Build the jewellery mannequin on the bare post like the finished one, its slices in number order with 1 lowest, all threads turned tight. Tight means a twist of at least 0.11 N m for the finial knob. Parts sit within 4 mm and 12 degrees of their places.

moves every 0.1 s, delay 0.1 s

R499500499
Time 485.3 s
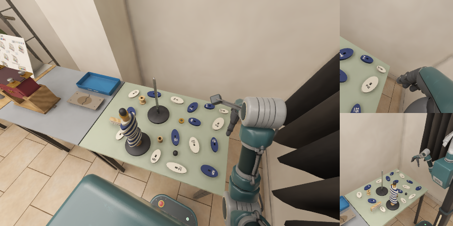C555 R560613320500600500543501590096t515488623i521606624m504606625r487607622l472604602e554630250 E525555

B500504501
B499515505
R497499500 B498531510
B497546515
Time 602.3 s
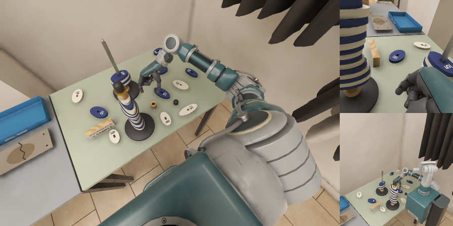C563 R479634343501588453400499497038t515510624i515583626m507544574r490540566l478539559e566600320 E466563

R529526460500474499500
R525528465500479499500
R519529472499484499500
R512526482499490500500
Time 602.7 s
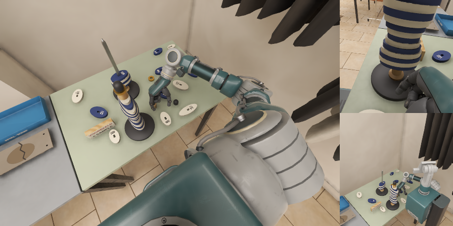C563 R493645327519588456408500460038t515510624i515583626m507544574r490540566l478539559e571602315 E466563

R505520491500495500500
R501511497
hold
R500500499
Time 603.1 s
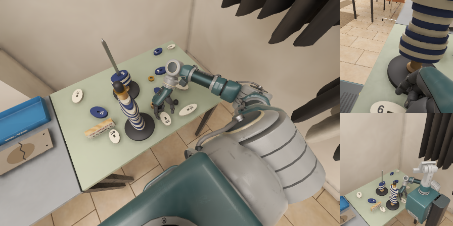C563 R495652324522588457411500454038t515510624i515583626m507544574r490540566l478539559e571603314 E466563

hold
R500501498
R499508497500499500500
R499515496t500502500i501498500
R499517496t500505500i501496500
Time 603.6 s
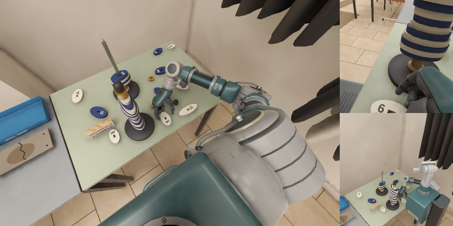C563 R495655324522588457412500453038t515510624i515583626m507544574r490540566l478539559e571604313 E466563

R499514497i500496500
R500509499t500504500i500495500
R500504499t500504500i500495500
Ri500494500
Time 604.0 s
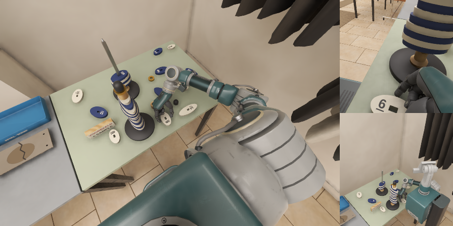C563 R495660323522588457412500453031t515515624i515578626m507544574r490540566l478539559e570606312 E466563

Rt500504500i500494500
Rt499500500i500498500
Rt501508499i501492499m500500499r500500499
Rt501516497i502485496m500500497r500500497l501501498
Rt501521496i502480495
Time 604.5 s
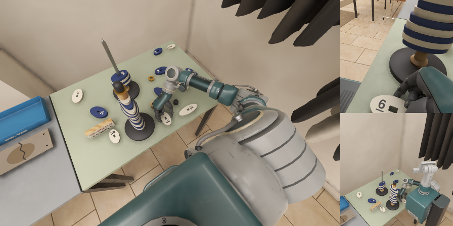C563 R495660323522588457412500453028t515516625i515574626m507544574r490540566l478539559e569606312 E466563

R500498499m500500497r500500497l501501497
R499488499t502522495i502480495m500500497r500500497
R497475501500502500500m500500497r500500497l500500498
R492461505500506500500m500500497r500500497l500500498e506486509
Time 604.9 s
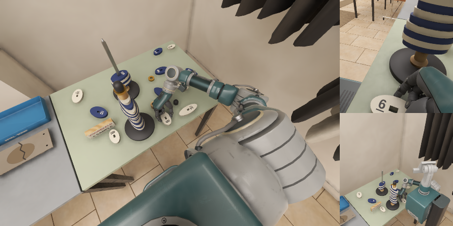C563 R495658323522588457412500453026t515518624i515573625m507544570r490540562l479540556e570606312 E466563

R487453510500510500500
R482450514500513500500t501521496m500500497r500500497l500501498
R478451517500516500500
R476453518500518500500m500500497r500501498l500501498
